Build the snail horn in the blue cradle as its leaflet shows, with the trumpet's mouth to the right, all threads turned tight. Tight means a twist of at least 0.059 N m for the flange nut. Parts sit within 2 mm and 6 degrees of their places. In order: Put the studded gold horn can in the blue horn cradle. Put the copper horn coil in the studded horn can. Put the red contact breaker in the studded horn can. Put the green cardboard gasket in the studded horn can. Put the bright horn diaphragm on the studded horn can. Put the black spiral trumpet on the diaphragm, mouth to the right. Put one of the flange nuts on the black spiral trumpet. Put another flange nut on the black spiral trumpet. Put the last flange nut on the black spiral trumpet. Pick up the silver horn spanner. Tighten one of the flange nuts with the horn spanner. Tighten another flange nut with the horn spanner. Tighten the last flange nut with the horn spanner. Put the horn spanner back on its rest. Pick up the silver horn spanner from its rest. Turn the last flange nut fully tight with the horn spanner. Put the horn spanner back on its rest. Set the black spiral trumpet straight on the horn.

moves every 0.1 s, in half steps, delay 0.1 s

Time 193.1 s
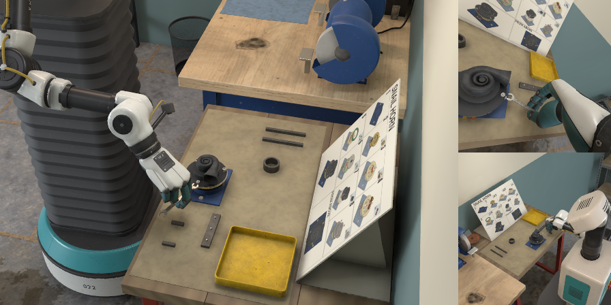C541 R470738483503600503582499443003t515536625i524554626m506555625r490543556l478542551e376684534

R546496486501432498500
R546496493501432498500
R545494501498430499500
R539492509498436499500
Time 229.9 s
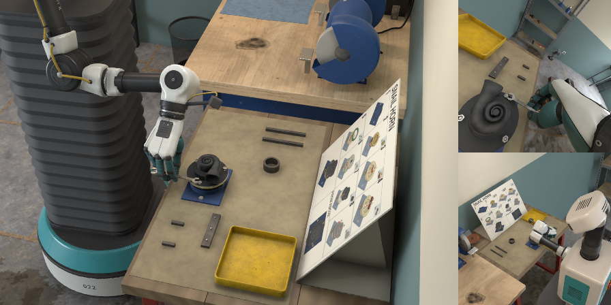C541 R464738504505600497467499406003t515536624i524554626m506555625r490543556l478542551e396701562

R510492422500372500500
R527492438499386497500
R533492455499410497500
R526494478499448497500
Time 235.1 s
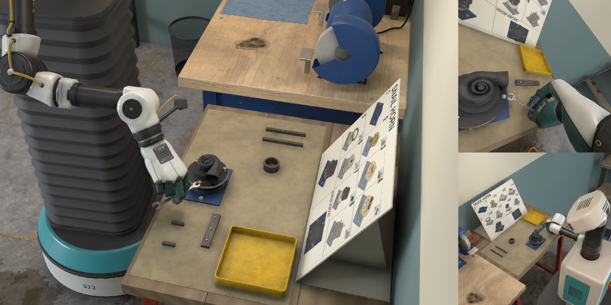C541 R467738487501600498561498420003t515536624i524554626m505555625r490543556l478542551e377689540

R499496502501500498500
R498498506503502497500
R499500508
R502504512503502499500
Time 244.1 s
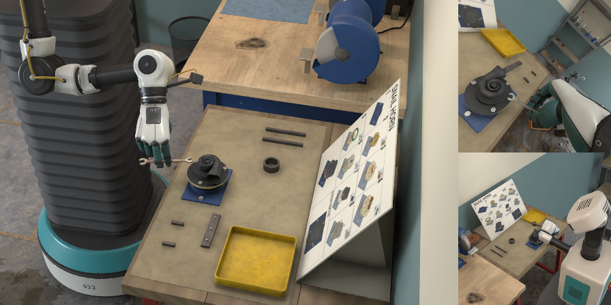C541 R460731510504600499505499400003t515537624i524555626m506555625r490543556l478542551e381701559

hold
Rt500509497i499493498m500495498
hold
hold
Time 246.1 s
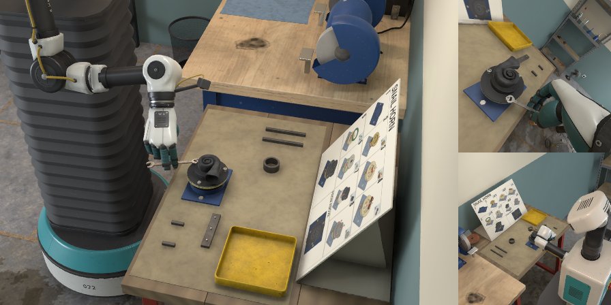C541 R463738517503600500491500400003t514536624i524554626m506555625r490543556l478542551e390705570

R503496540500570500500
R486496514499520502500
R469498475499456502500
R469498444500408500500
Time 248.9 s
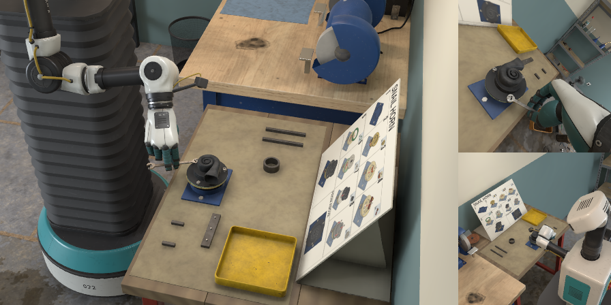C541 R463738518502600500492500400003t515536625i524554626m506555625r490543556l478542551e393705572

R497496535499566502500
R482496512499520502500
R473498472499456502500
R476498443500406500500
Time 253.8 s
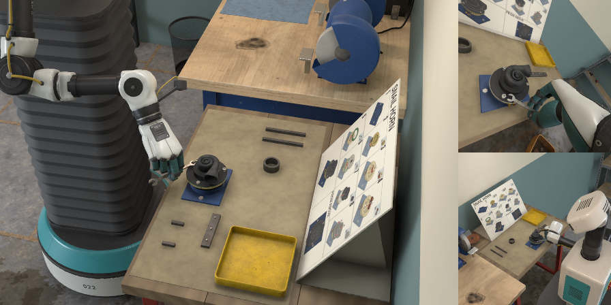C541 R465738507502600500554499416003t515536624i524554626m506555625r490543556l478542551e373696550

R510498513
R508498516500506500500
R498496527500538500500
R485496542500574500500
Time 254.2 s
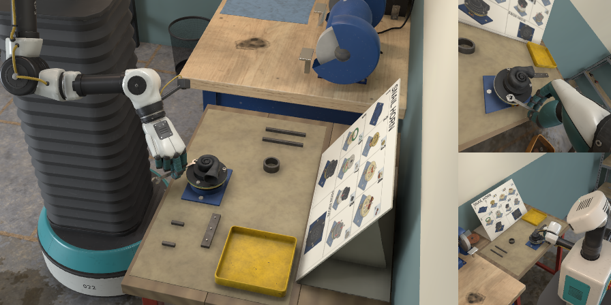C541 R465738509502600500548499412003t515536624i524554626m506555625r490543556l478542551e376699554

R484496552500598500500
R490498556499604502500
R501498556499606502500
R506498554499598502500
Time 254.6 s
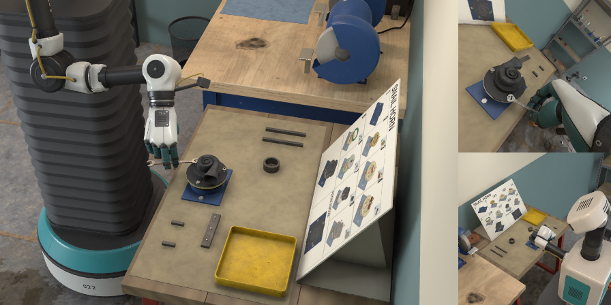C541 R463738518502600499493499400003t515536624i524554626m506555625r490543556l478542551e387704568

R498496536499564502500
R484496513499518502500
R473498472500456500500
R474498442502408501500
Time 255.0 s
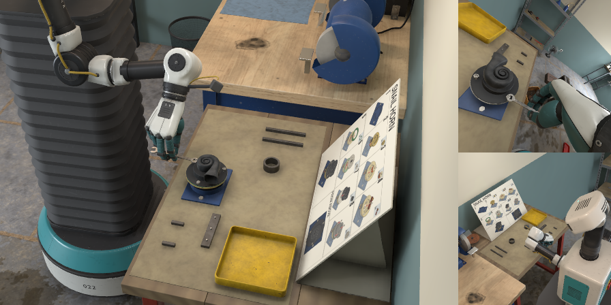C541 R462738522501600499467499405003t515536624i524554626m506555625r490543556l478542551e395705575

R492494423500380500500
R513494425500374500500
R530494441499388497500
R534494460499410497500
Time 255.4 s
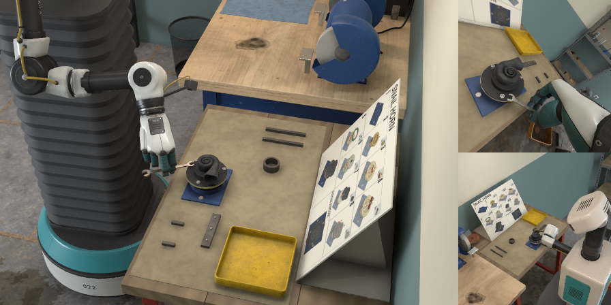C541 R461738509501600500534500406003t515536624i524554626m506555625r490543556l478542551e378701559

R527494481499446497500
hold
hold
hold
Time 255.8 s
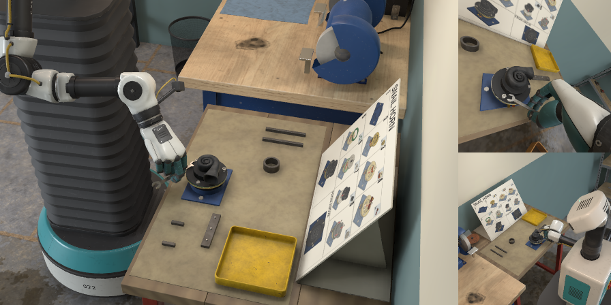C541 R465738505501600500562499422003t515536624i524554626m506555625r490543556l478542551e372694547

hold
hold
hold
hold
R504496506500496500500
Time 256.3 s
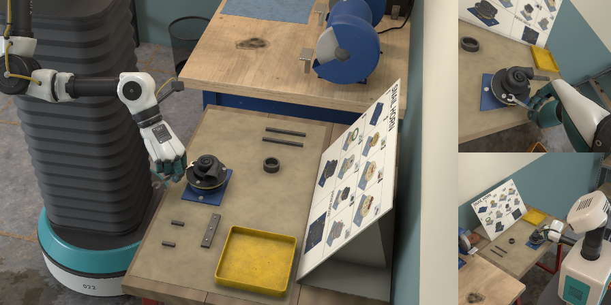C541 R465738505502600500562499421003t515536624i524554626m506555625r490543556l478542551e372694547

R507498509501494498500
R512498513501494498500
R508498516501502498500
R496498526500534500500
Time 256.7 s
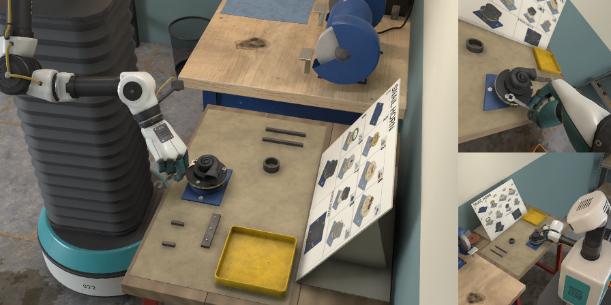C541 R467738507503600501564499423003t515536624i524554626m506555625r490543556l478542551e372695548

R481498536500568500500
R479498547500592500500
R484496552500600500500
R492498553499600502500
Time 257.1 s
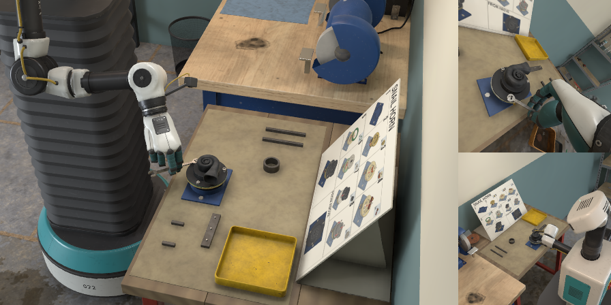C541 R463738514503600500518499402003t515536624i524554626m506555625r490543556l478542551e382703564

R500498554499598502500
R509498553499598502500
R513498548499592502500
R502496533499560502500
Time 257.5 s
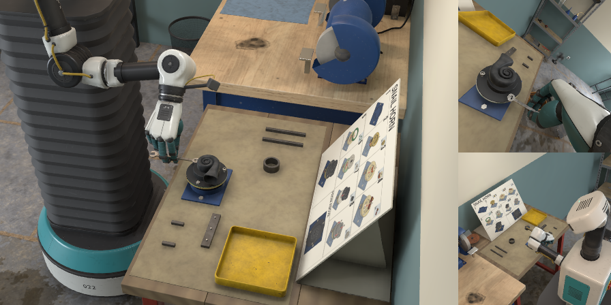C541 R464738522502600498464499407003t515536624i524554626m506555625r490543556l478542551e396705575

R484496513499516502500
R469496477502454501500
R469496444502408501500
R483494424500380500500
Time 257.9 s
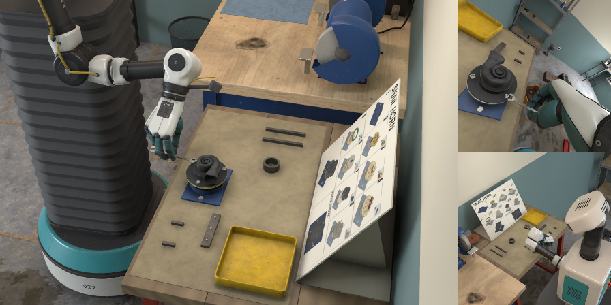C541 R461738522502600498463499407003t515536624i524554626m506555625r490543556l478542551e399705577

R503496424498374499500
R520496439498388499500
R528494457498410499500
R524494477501446498500
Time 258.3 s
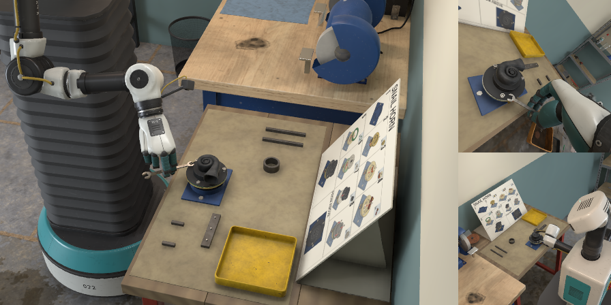C541 R462738509502600499538499407003t515536624i524554626m506555625r490543556l478542551e376700558

hold
hold
hold
hold
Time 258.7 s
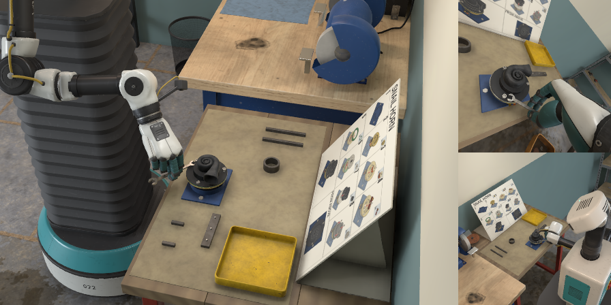C541 R464738507502600500552499415003t515536624i524554626m506555625r490543556l478542551e372696550

hold
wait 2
R505496504497496501500
R510496508497494501500
R513498512
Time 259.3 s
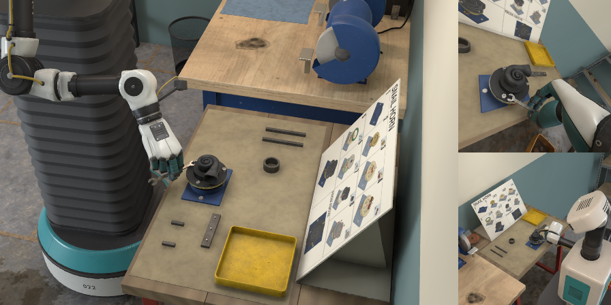C541 R464738507503600500553499415003t515536624i524554626m506555625r490543556l478542551e372696550

R510498517500504500500
R498498527502538501500
R487496542502574501500
R484498552500598500500
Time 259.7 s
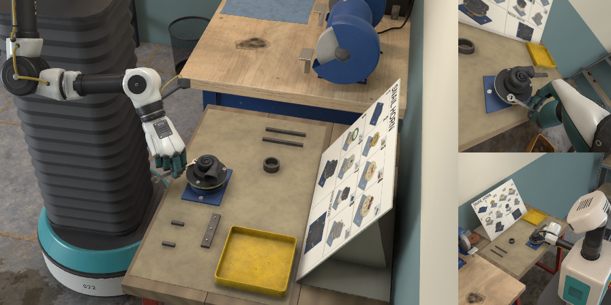C541 R465738509502600500548499412003t515536624i524554626m506555625r490543556l478542551e375699555

R490498556499604502500
R501498556499606502500
R507496552499598502500
R498496536499564502500
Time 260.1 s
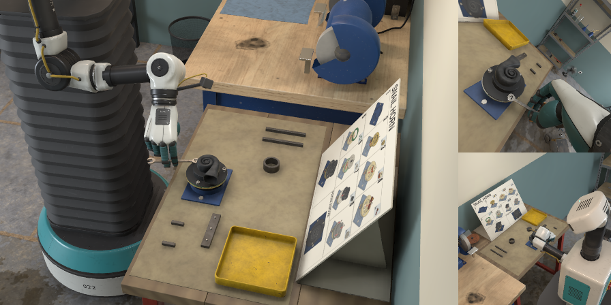C541 R463738520502600499477499403003t515536624i524554626m506555625r490543556l478542551e397705575

R483496510499516502500
R473498472500456500500
R474496442500408500500
R492494423500380500500
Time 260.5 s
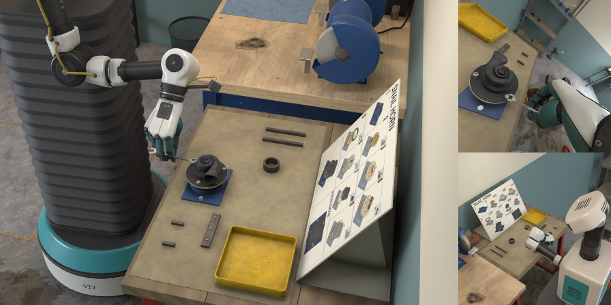C541 R462738522501600498468499405003t515536624i524554626m506555625r490543556l478542551e395705575

R513494425500374500500
R530494441500388500500
R534494460499408497500
R527494481499444497500
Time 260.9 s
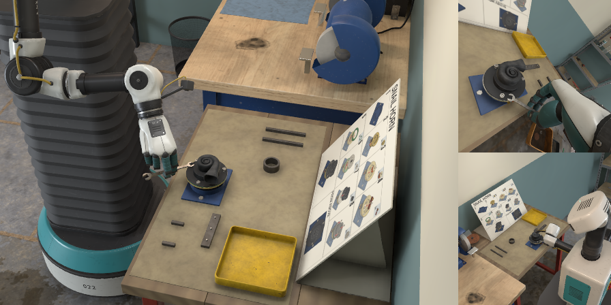C541 R462738508501600500542499409003t515536624i524554626m506555625r490543556l478542551e374698554

hold
hold
hold
hold
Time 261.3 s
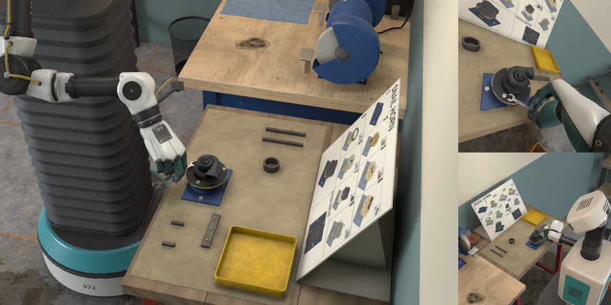C541 R465738505502600500563499422003t515536624i524554626m506555625r490543556l478542551e371694547

R500496500
hold
hold
R504498506501498498500
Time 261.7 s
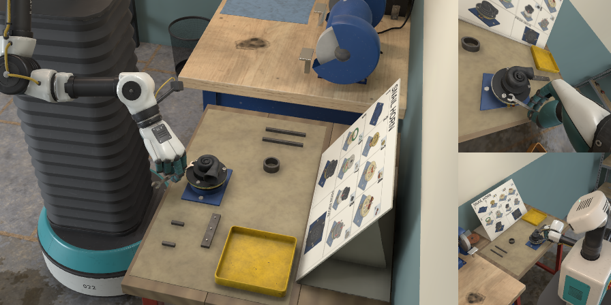C541 R465738505502600500563499422003t515536624i524554626m506555625r490543556l478542551e371694547

R506500511
R509500515
R508498518500504500500
R496498526500534500500
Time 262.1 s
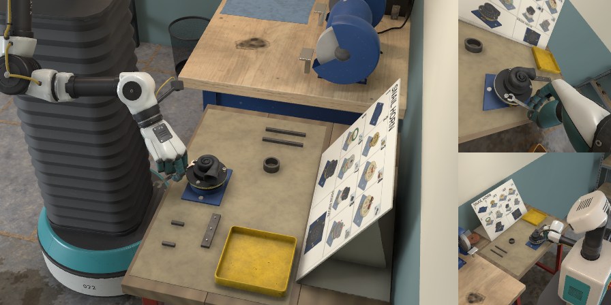C541 R466738506503600500563498423003t515536624i524554626m506555625r490543556l478542551e372695548

R483498536500568500500
R479498546500590500500
R484496550500596500500
R492498553499598502500
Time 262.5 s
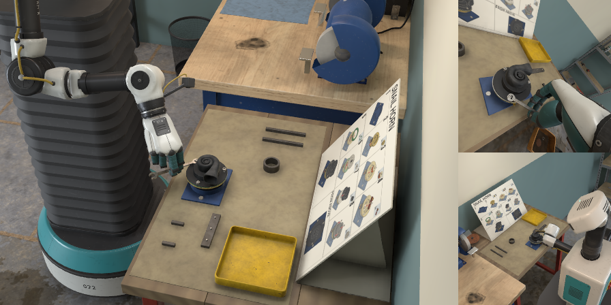C541 R464738512503600499533498406003t515536624i524554626m506555625r490543556l478542551e378701560

R501498552499598502500
R509498553501598503500
R513496548500590500500
R502496533499558502500t502510497
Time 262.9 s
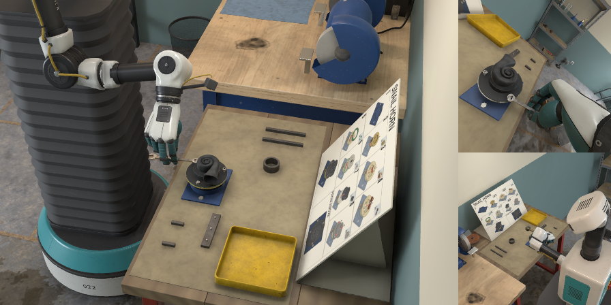C541 R463738521502600498471499404003t515536624i524554626m506555625r490543556l478542551e396705575

R484496513499516502500
R469498477501456503500
R469496444500408500500
R483494424500378500500
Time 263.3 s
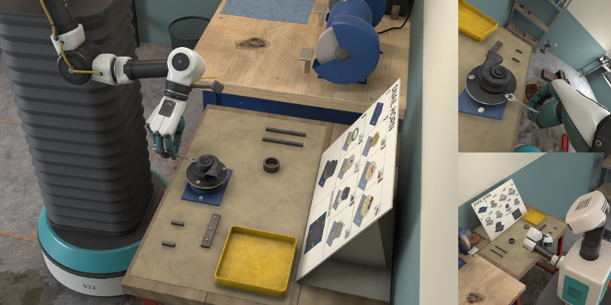C541 R462738524501600498456498410003t515536624i524554626m506555625r490543556l478542551e399705577

R503494424500374500500
R521494437500388500500
R529494456499410497500
R524494477499446497500
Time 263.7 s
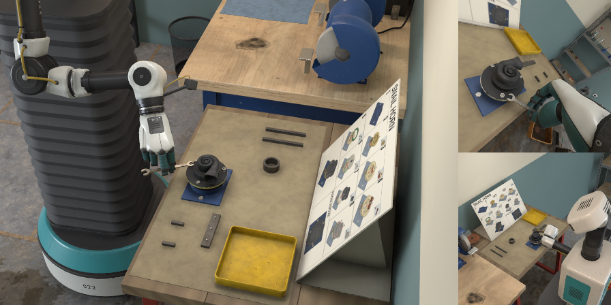C541 R461738510501600499531499405003t515536624i524554626m506555625r490543556l478542551e376700557

hold
R504496501501494498500
hold
hold
